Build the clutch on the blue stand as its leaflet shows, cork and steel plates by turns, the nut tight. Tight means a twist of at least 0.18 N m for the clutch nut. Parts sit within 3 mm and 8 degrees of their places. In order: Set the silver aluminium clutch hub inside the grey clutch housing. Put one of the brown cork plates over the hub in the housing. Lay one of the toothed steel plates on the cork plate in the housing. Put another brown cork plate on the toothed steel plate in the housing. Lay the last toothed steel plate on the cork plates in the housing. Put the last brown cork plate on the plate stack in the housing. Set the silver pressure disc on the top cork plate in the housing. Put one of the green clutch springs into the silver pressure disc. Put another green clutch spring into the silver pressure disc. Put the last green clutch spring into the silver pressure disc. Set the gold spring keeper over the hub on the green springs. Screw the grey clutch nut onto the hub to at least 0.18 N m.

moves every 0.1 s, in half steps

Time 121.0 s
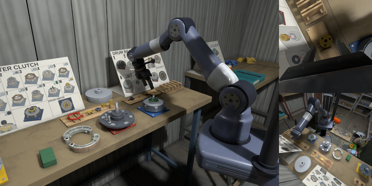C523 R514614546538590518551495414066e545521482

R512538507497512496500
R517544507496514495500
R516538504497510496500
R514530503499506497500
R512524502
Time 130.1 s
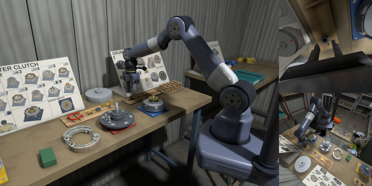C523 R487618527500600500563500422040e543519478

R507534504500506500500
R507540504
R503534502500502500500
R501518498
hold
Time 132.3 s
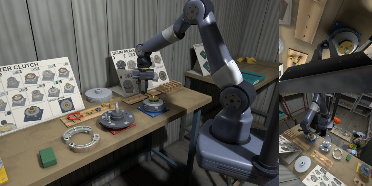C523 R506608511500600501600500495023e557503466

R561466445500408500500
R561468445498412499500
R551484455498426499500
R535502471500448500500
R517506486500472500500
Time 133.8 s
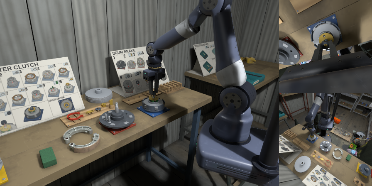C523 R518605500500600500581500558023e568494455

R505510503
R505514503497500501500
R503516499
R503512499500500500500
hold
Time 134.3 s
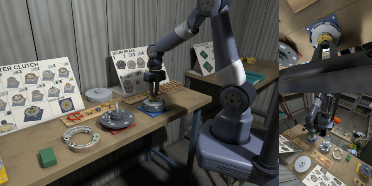C523 R519608500500600499581500558023e567495457

hold
R500498500
hold
R500506500
R503510499
R503508499
R502506501500504500500
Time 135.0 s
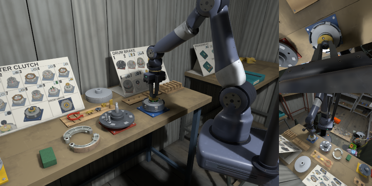C523 R519609500500600500581500558023e567495457

R503506499500526500500
R503506499500552500500
R503506499500578500500
R503506499500600500500
R503506499501610498500
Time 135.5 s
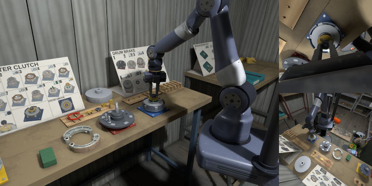C523 R519609500499600500600501507023e567495457

R503506499499614497500
R503506499498612499500
R503506499501612498500
R503506499499612497500
R503506499498614499500
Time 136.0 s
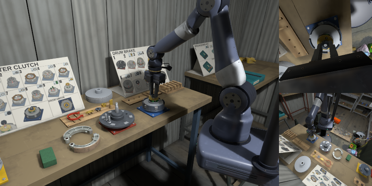C523 R518609500499600500557501418023e567495457

R503506499498612499500
R503506499498612499500
R503506499498614499500
R501506498498612499500
R501506498498612499500
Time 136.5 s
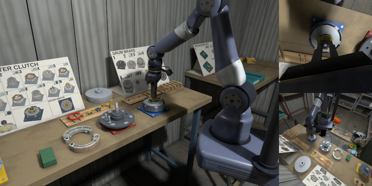C523 R518609500499600501458501409023e567495457

R501506498498612499500
R501506498498614499500
R501506498498612499500
R501506498498612499500
R501506498498612499500
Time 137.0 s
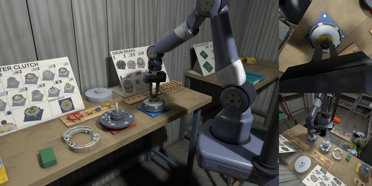C523 R518609500500600501400500491023e567495457

R501506498498610499500
R501506498498612499500
R501506498498614499500
R501506498498614499500
R501506498498612499500
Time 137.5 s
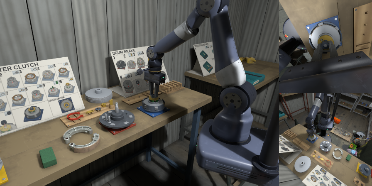C523 R519609500500600501433500574023e566496457

R503506499498610499500
R503506499498612499500
R503506499498610499500
R502506501498592499500
R502506501498570499500
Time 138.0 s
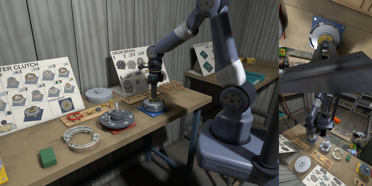C523 R519609500500600500533500594023e566496457

R502506501500538500500
R502506501500514500500
hold
hold
R502506501500502500511
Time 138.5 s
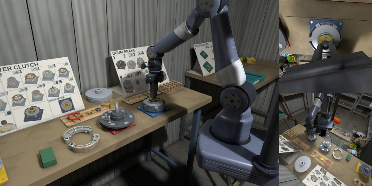C523 R519609500500600500549500587023e566496457

hold
hold
hold
R501500498500484500500
R501500498500460500500
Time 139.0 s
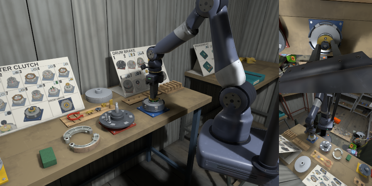C523 R519610500500600500545500589034e566496458

R500498500499432502500
R500498500499404502500
R502498501500390500500
R502500501500386500500
R500500500499384502500
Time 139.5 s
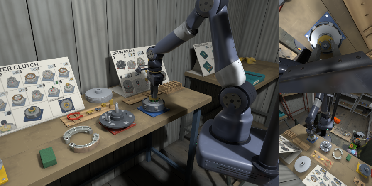C523 R519610500501600500461500592034e566496458

R500498500499386502500
R501498498500386500500
R501498498500386500500
R500500500499384502500
R502500501499384502500
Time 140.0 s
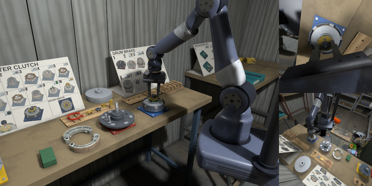C523 R518610500500600500400500508034e566496458

R503500499500386500500
R503498499500386500500
R500498500499384502500
R500498500499386502500
R500498500500384500500
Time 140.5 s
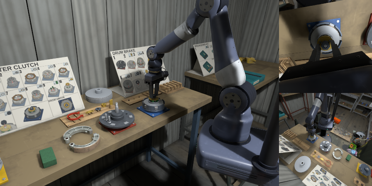C523 R518610500500600500445500417034e566496458

R503500499500384500500
R503500499499384502500
R502498501499384502500
R500498500502384501500
R500500500502386501500
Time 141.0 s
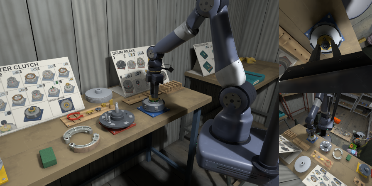C523 R519610500500600500548500412034e566496457

R501500498499384502500
R502498501499384502500
R502498501500396500500
R502498501500418500500
R501500498500446500466
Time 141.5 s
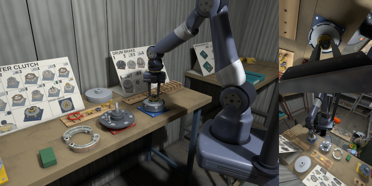C523 R519610500500600500600500491034e566496458

R501500498500476500500
hold
hold
R502500501500514500500
R502500501500540500500
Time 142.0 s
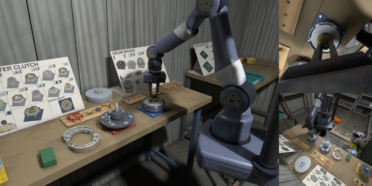C523 R519610500500600500600500498023e566496458

R502500501500570500500
R502500501500596500500
R502500501501610498500
R502500501501616498500
R503500499501614498500
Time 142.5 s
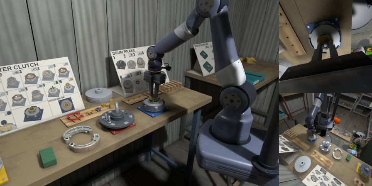C523 R518610500499600500563500422023e566496458

R503500499501616498500
R503500499501616498500
R503500499499616497500
R503500499499614497500
R503500499499616497500
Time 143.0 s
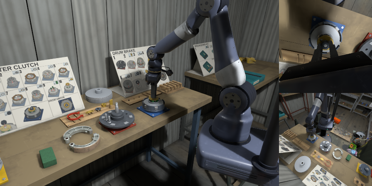C523 R518610500499600501461500408023e566496457

R503500499499616497500
R503500499499616497500
R503500499498616499500
R503500499498616499500
R503500499498614499500
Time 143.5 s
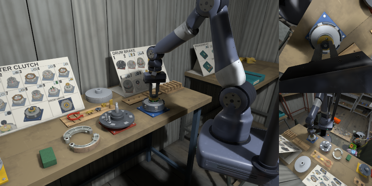C523 R518610500500600501400500491023e566496457

R503500499498616499500
R503500499498616499500
R501500498498616499500
R501500498498616499500
R501500498498616499500
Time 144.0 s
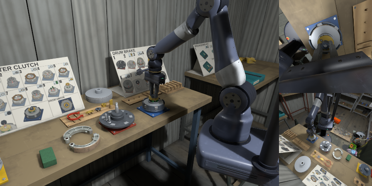C523 R519610500500600501446499584023e566496457

R501500498498616499500
R501500498498616499500
R501500498498604499500
R501500498498582499500
R501500498498556499500
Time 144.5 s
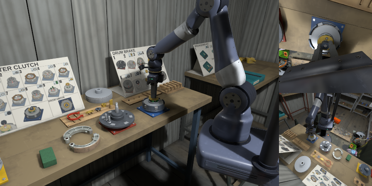C523 R519610500500600501533499594023e566496457

R500500500498524499500
hold
hold
R500500500500500500511
hold
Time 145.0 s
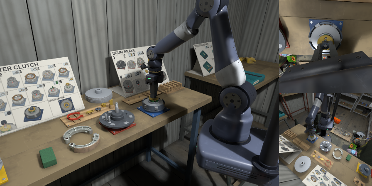C523 R519610500500600500549500587027e566496458

hold
R503498499
R503498499499496502500
R502498501499474502500
R502500501500446500500
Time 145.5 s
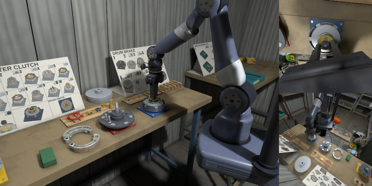C523 R519610500500600500542500591034e566496458

R500500500500416500500
R501500498500396500500
R501498498500388500500
R502498501500386500500
R502498501499384502500
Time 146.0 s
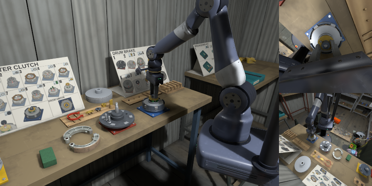C523 R519610500501600500451500587034e566496458

R502500501499384502500
R500500500499386502500
R501500498500386500500
R501500498500386500500
R502498501499386502500
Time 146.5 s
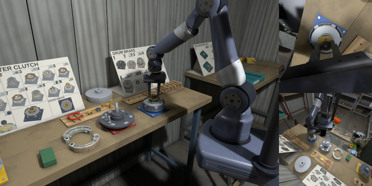C523 R519610500500600500400500498034e566496458

R502498501499386502500
R502500501500384500500
R500500500500384500500
R500500500499384502500
R501498498499386502500
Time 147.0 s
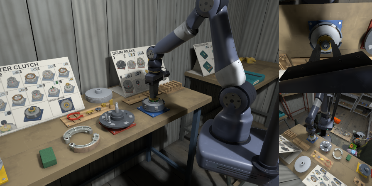C523 R519610500500600500455500411034e566496458

R503498499502386501500
R500500500502384501500
R500500500500384500500
R500500500500386500500
R503498499499384502500
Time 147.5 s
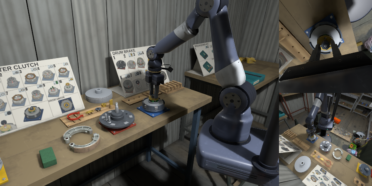C523 R518610500500600500558500418034e566496458

R503498499499386502500
R502500501500388500500
R500500500500406500500
R501500498500430500466
R503498499499460502500
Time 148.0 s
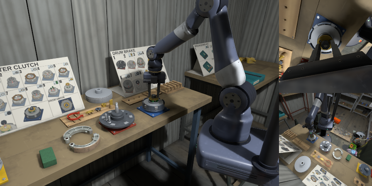C523 R519610500500600500600500495033e566496458

hold
hold
R502500501500506500500
R502500501500528500500
R502500501501554498500
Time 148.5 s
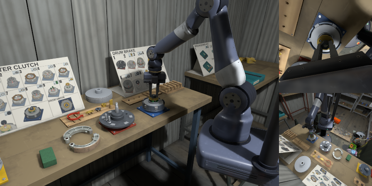C523 R518610500500600499600500493023e566496458

R502500501501584498500
R502500501501604498500
R502500501501614498500
R502500501501616498500
R503500499499616497500
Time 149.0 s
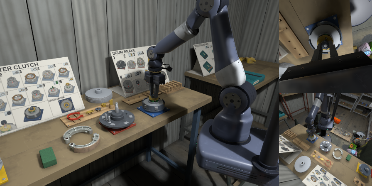C523 R518610500499600500553501415023e566496458

R503500499499616497500
R503500499499616497500
R503500499499616497500
R503500499499616497500
R503500499499616497500
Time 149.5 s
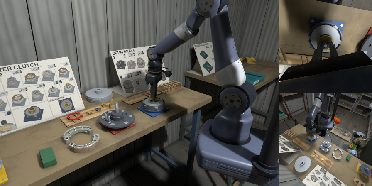C523 R518610500499600501450501413023e566496457

R503500499498614499500
R503500499498616499500
R503500499498618499500
R503500499498616499500
R503500499498616499500
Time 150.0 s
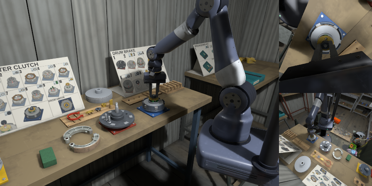C523 R519610500500600501400500503023e566496457

R501500498498616499500
R501500498498616499500
R501500498498618499500
R501500498498614499500
R501500498498616499500
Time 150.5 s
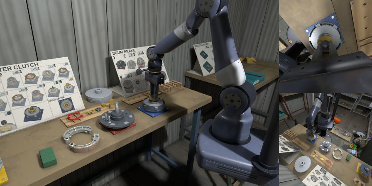C523 R519610500500600501446499584023e566496458

R501500498498616499500
R501500498498612499500
R501500498498594499500
R500500500498570499500
R500500500498538499500
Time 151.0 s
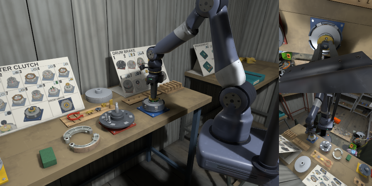C523 R519610500500600500544500590023e566496458

R500500500499512502500
hold
hold
R500500500500500500511
hold
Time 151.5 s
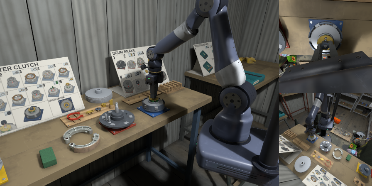C523 R519610500501600500549500587024e566496458

hold
hold
R503498499499496502500
R503498499499474502500
R502498501500446500500
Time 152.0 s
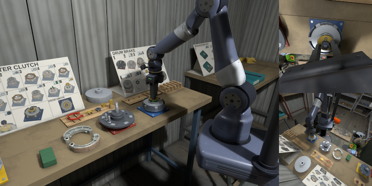C523 R519610500500600500542500591034e566496458

R500500500500416500500
R500500500500394500500
R501500498499386502500
R503498499499384502500
R502498501499386502500
